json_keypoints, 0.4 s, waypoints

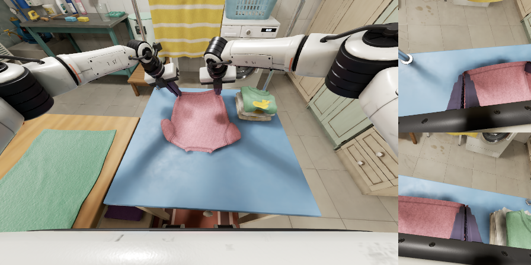R 690 -90 849, 51 -15 -85, -8 -99 13, 3. L 701 104 829, 38 -32 -87, -10 -95 31, 4. Base. Head 0 52. Camera 145 0 1228, 61 0 -79, 0 -100 0
{"right": {"points": [629.0, -71.4, 951.1, 691.0, -78.5, 848.0, 689.3, -100.9, 850.9]}, "left": {"points": [656.3, 142.8, 933.2, 700.3, 92.8, 832.6, 702.7, 115.7, 825.2]}, "base": [0.0, 0.0, 0.000], "head": [0.001, 0.909]}

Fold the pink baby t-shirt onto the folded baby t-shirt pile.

{"right": {"points": [625.8, -45.2, 948.1, 690.8, -63.6, 848.4, 688.9, -83.0, 852.8]}, "left": {"points": [665.7, 167.1, 924.0, 700.7, 95.3, 833.5, 704.0, 117.7, 820.7]}}
